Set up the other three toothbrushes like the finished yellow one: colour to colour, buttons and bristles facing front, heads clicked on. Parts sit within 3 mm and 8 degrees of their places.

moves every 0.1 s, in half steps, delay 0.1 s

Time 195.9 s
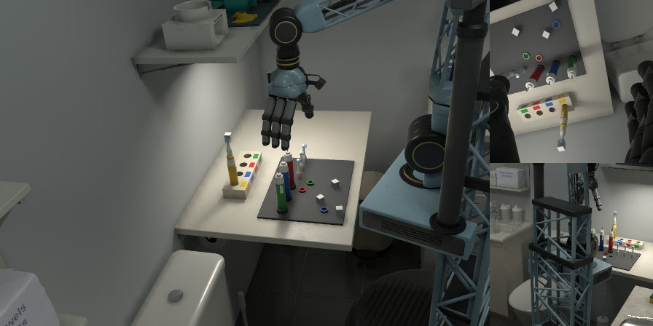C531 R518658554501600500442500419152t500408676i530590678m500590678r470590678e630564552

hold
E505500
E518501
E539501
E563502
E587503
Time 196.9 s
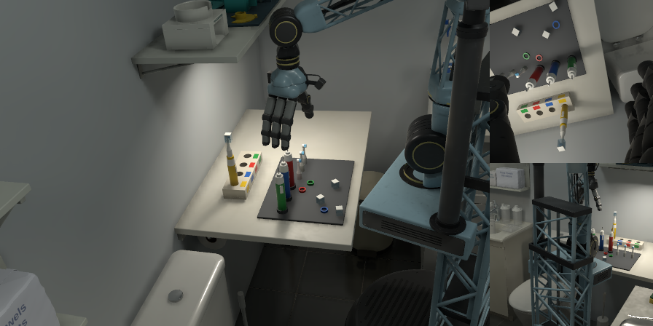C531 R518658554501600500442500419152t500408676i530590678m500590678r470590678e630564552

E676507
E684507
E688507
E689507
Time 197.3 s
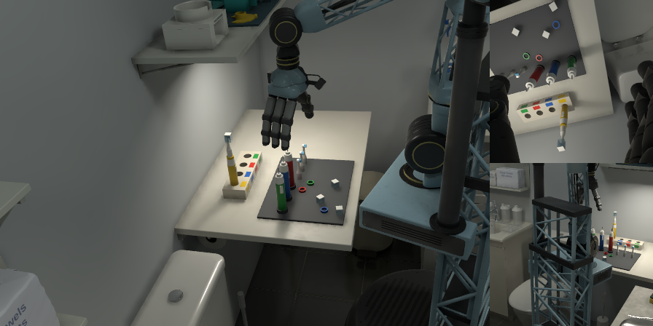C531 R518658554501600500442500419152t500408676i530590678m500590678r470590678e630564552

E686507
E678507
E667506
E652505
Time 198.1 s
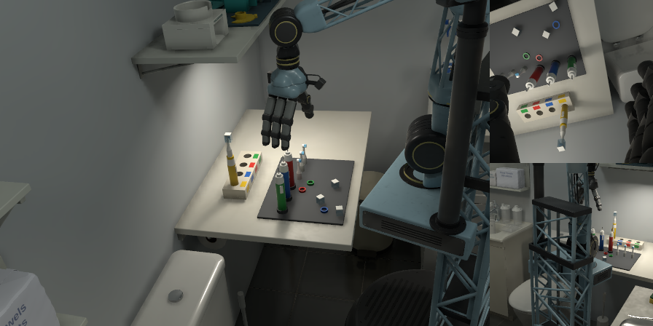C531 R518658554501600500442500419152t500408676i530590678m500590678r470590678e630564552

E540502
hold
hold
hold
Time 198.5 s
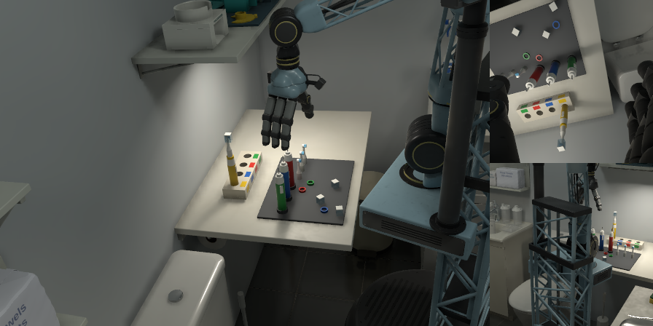C531 R518658554501600500442500419152t500408676i530590678m500590678r470590678e630564552

hold
hold
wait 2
B496500500
B487500500
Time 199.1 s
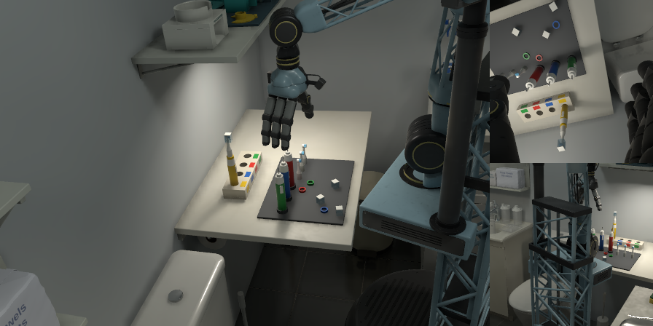C531 R518658554501600500442500419152t500408676i530590678m500590678r470590678e630564552

B475500500
B463500500
B453500500
B445500500
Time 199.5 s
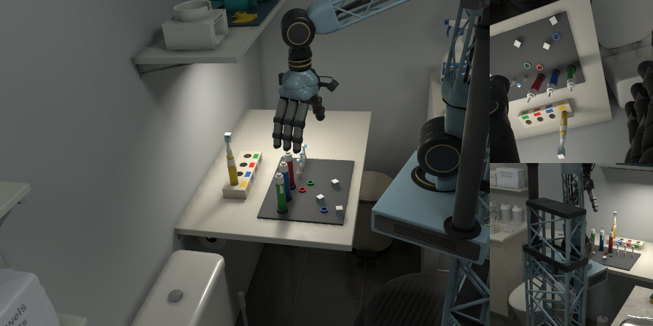C531 R527658547501600500442500419152t500408676i530590678m500590678r470590678e638564546

B439500499
B434500499
B431500500
B430500500
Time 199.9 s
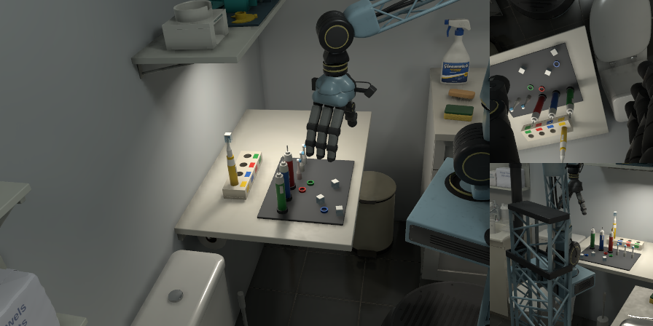C531 R548658532501600500442500419152t500408676i530590678m500590678r470590678e658564532

B432500500
B435500499
B441500500
B448500500
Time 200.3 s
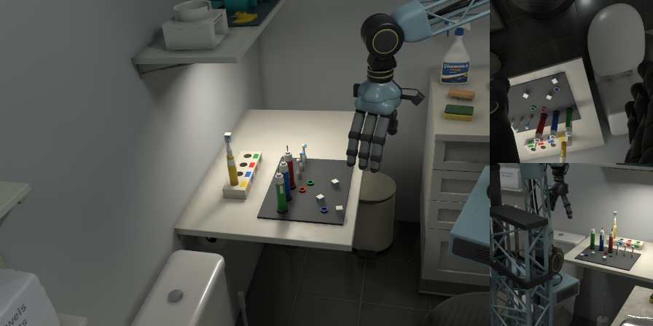C531 R571658516501600500442500419152t500408676i530590678m500590678r470590678e681564515

B457500500
B468500500
B479500500
hold
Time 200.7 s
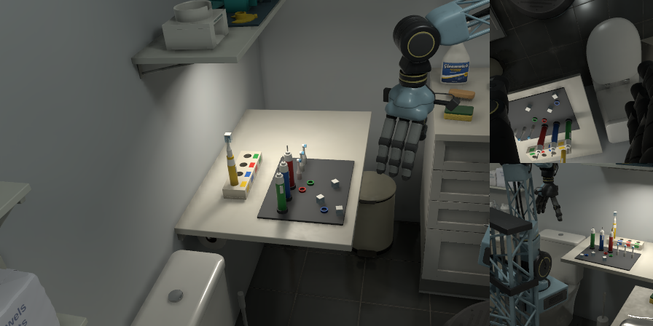C531 R585658506500600500442500419152t500408676i530590678m500590678r470590678e696564505

hold
hold
hold
hold
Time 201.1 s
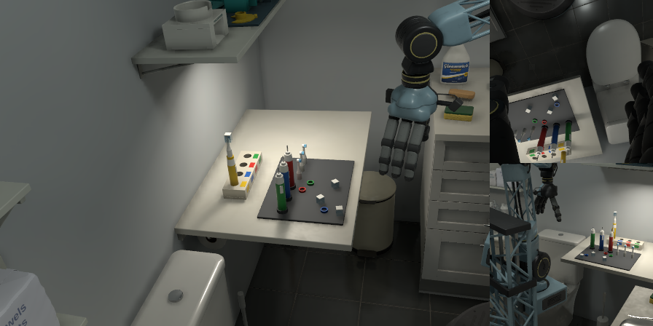C531 R585658506501600500442500419152t500408676i530590678m500590678r470590678e698564503

R500496500
R500486500e500484500
R500468500e500466500
R499452502e500454500
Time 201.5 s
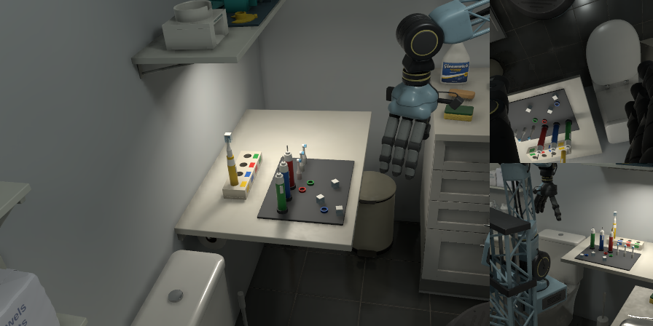C531 R585656506501600500442500419152t500408676i530590678m500590678r470590678e698563503

R500446500e503456499
R500450500e503458499
R502456501e500458500
R500458500e500456500
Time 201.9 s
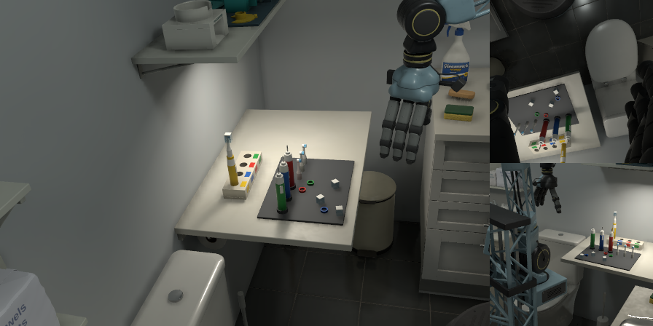C531 R585645506501600500442500419152t500408676i530590678m500590678r470590678e698554503

R500464500e497456501
R500480500e497466501
hold
hold
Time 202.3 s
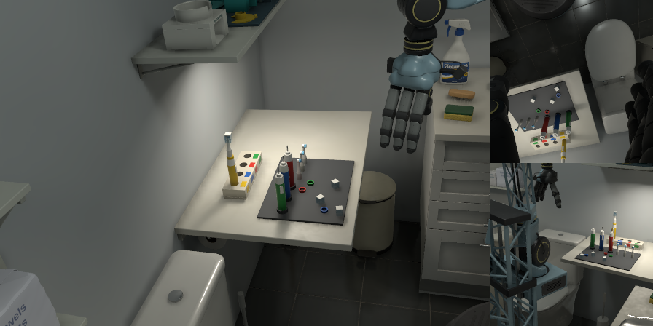C531 R585639506501600500442500419152t500408676i530590678m500590678r470590678e698545503

hold
hold
hold
E494499
E480496
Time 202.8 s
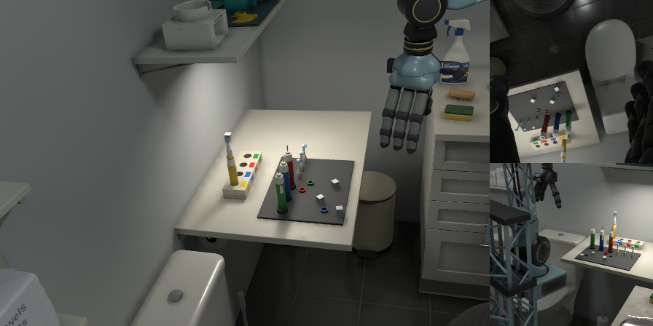C531 R585639506501600500442500419152t500408676i530590678m500590678r470590678e698545503

E458493
E434488
E409485
E386481
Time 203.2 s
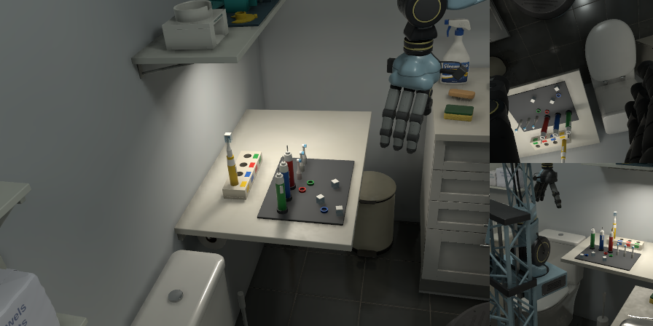C531 R585639506501600500442500419152t500408676i530590678m500590678r470590678e698545503

E365477
E347474
E333472
E322470
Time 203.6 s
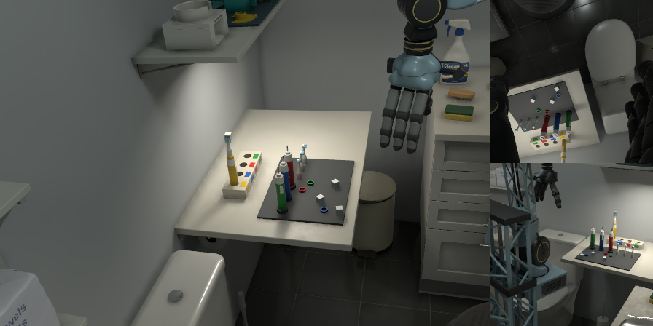C531 R585639506501600500442500419152t500408676i530590678m500590678r470590678e698545503

E315469
E312468
E313469
E318469
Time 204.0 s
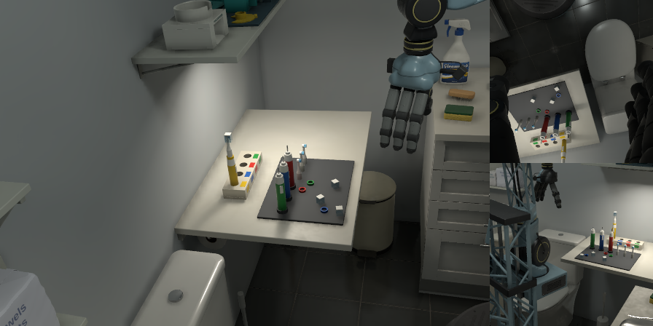C531 R585639506501600500442500419152t500408676i530590678m500590678r470590678e698545503

E327471
E340473
E357476
E376479
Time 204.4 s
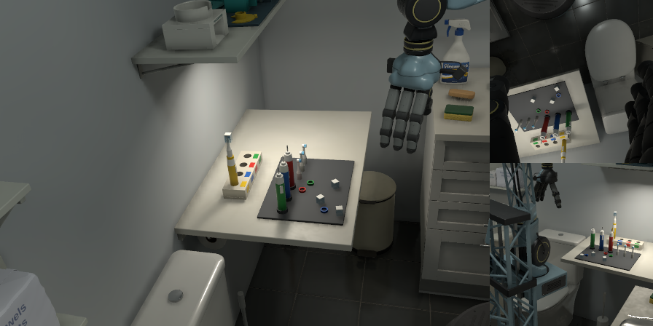C531 R585639506501600500442500419152t500408676i530590678m500590678r470590678e698545503

E398483
E422487
E448491
hold
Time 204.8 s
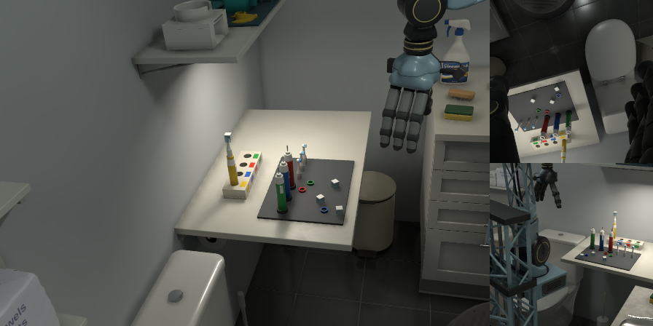C531 R585639506501600500442500419152t500408676i530590678m500590678r470590678e698545503

hold
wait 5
Ri500502499r500502499
Ri500510495r500510495
Ri500520490r500520490
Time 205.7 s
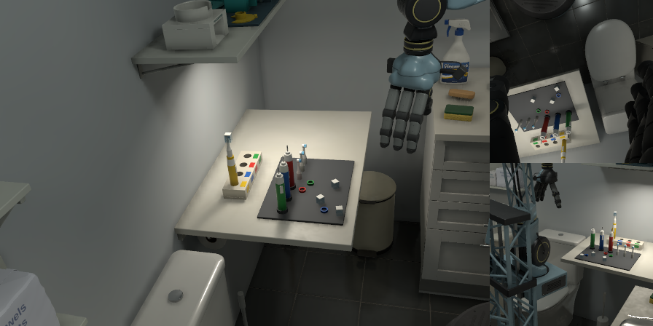C531 R585639506501600500442500419152t500408676i530590678m500590678r470590678e698545503

Ri500523487r500523487
Ri500525484r500525484
Ri500516489r500516489
Ri500511491r500511491
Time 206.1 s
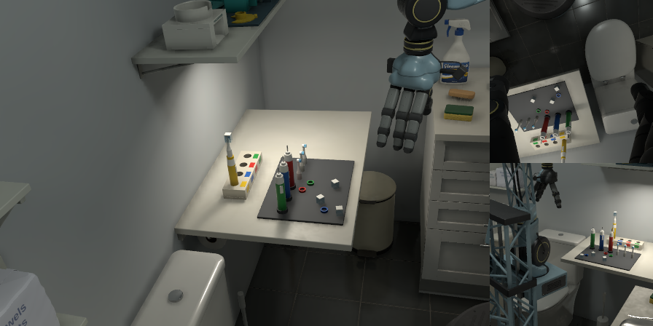C531 R585639506501600500442500419152t500407676i530614666m500590678r470614666e698545503

hold
hold
hold
hold
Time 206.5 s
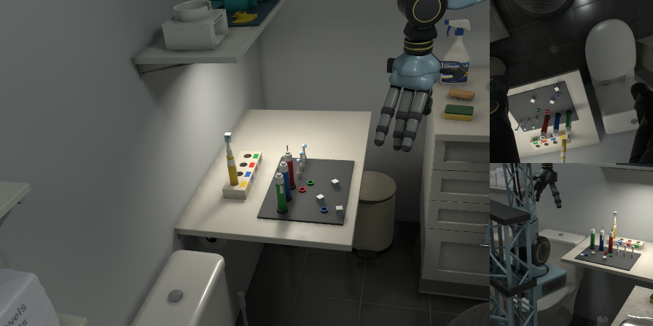C531 R585639506501600500442500419152t500407676i530625657m500590678r470625657e698545503

R498500501
R495502504497500500500
R491504505494500499500
R489508506493500498500
R489508506493500498500e479496519
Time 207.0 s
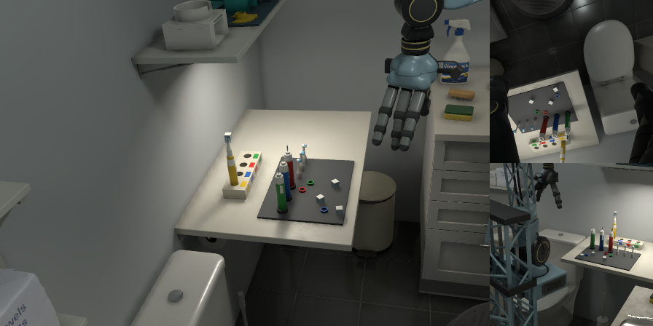C531 R584640506501600497442498419152t500407676i530625657m500590678r470625657e696545504

R488510507493500498500e478496520
R485512510493500498500e474498518
R482514509490500497500e468498518
R477516510490500497500e465498517
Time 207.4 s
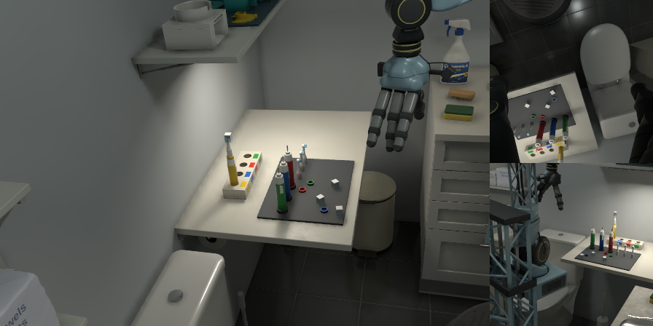C531 R581642508503600492442496419152t500407676i530625657m500590678r470625657e692544507

R477518513489500496500e462498517
R476522511489500496500e457500516
R474524513489500496500e456500515
R473526514490500497500e453500514
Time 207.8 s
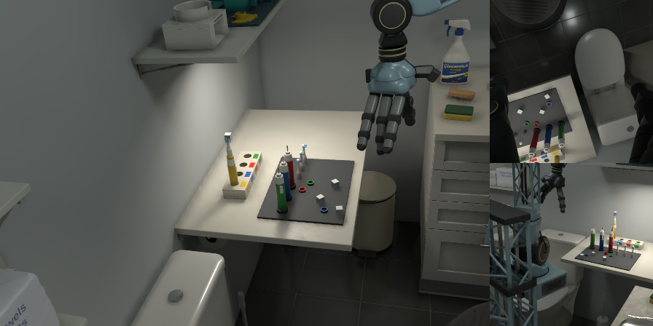C531 R576646510506599484442491419152t500407676i530625657m500590678r470625657e683544511

R471528518490502497500
R470530516492502496500
R470534516492502496500
R468536518492502496500
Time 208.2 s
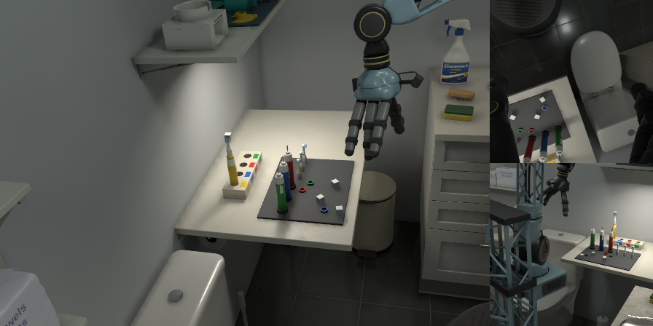C531 R570652513509597478441487421152t500407676i530625657m500590678r470625657e673544513

R468538520492502496500e440510499
R468538520495502497500e439510490
R466544519495502497500e432512485
R460552524e424516481
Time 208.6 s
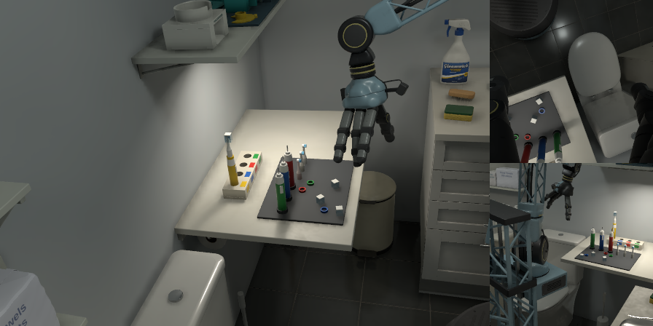C531 R565659516511596473439485422152t500407676i530625657m500590678r470625657e662545514

R461548525498502497500e433518479
R472536522499504498500e443516479
R473536524502504499500e445516475
R470538524504502499500e446518471
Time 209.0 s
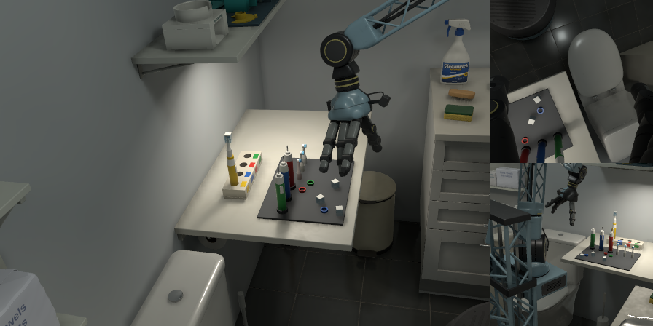C531 R557668521513595471437485424152t500407676i530625657m500590678r470625657e647549510

R472534522506500501500e450520466
R473530524507500502500e453520463
R472528522507502502500e456520461
R475524523507502502500e459522458
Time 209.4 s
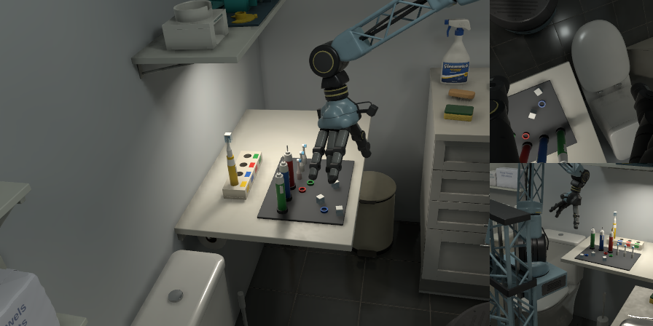C531 R551676526512596474437488424152t500407676i530625657m500590678r470625657e636553503

R475520523508500504500e462522456
R476516521511498504500e467522455
R475512520511498504500e468522454
R476508519511498504500e473524453
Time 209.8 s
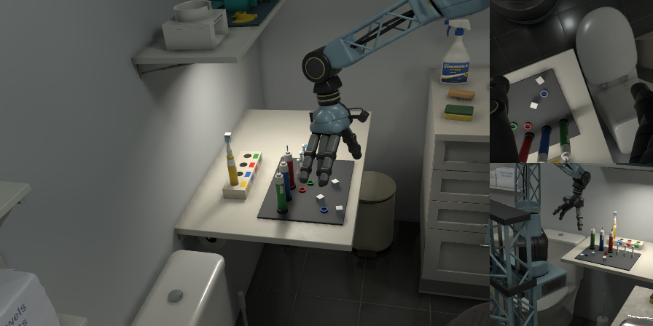C531 R545680531510597480437491423152t500407676i530625657m500590678r470625657e628558495

R478504517511498504500e477522455
R480500516511498504500e480522455
R481496515509498505500e484520457
R481496512509498505500e487520457
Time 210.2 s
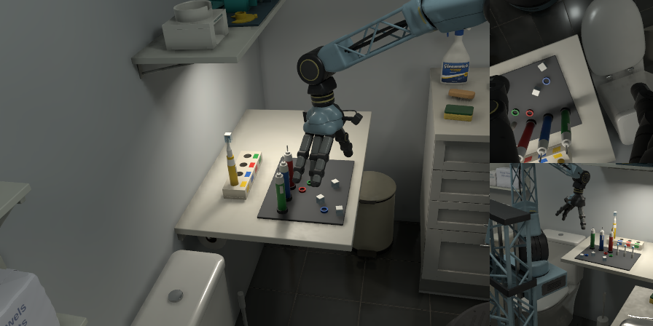C531 R541680534508599487438494421152t500407676i530625657m500590678r470625657e622563485

R482494509511498504500e489520460
R482492509511498504500e491518463
R483490508509496505500e493516465
R487490506507496505500e495514468
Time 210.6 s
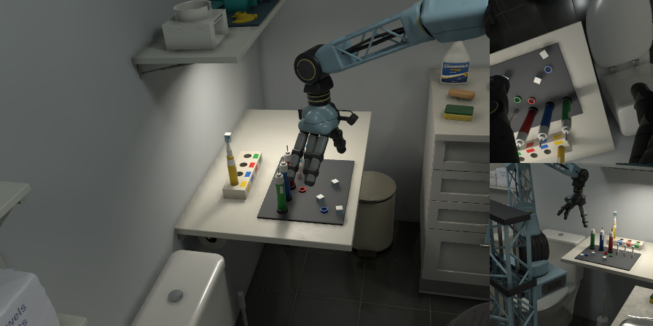C531 R537679537504600494440498420152t500407676i530625657m500590678r470625657e620567477

R490492503507498505500e496512472
R491492505507498502500e498510478
R492492503506498501500e498508484
R494494502504498502500e497508487
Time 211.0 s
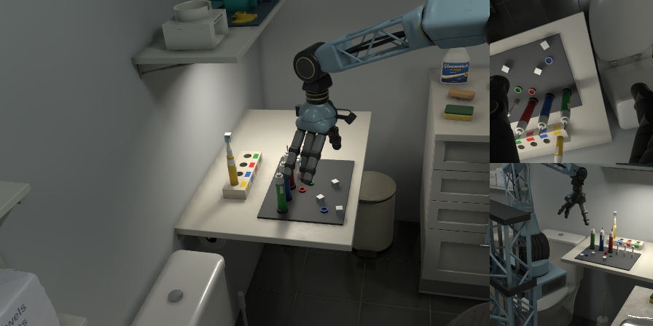C531 R534677538502600499441500419152t500407676i530625657m500590678r470625657e619569472

R496496501e500504490
hold
hold
hold
hold
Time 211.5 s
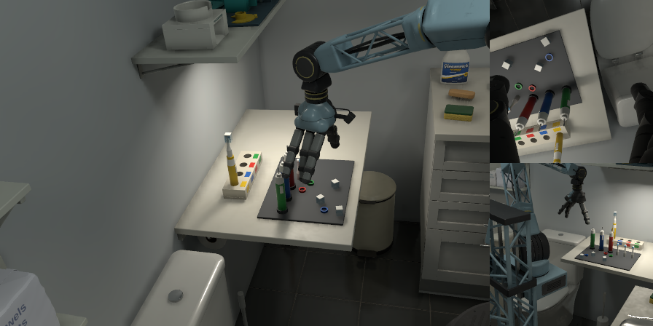C531 R533676538501600500442500419152t500407676i530625657m500590678r470625657e618570470

R494504505499512498500t500503500m500497500
R487508510498528497500t500507500m500494500
R484512512495546497500t500509500m500491500e459532494
R486512511492558496500t500510500m500490500e457536493
